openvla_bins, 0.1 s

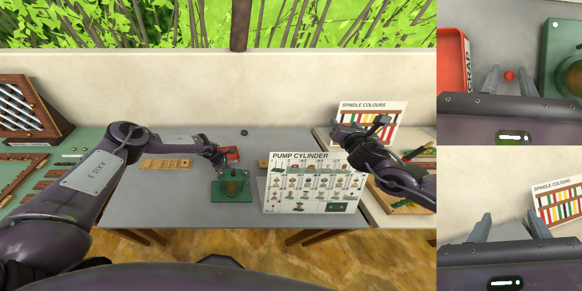R 478 -85 555, 34 -57 75, 94 25 -23, 61. L 64 142 803, 51 58 64, 0 74 -67, 32. Base. Camera 711, 0 -67 -74

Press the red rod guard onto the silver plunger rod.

128 128 128 128 128 128 142 128 128 128 128 128 128 20 128 128 128
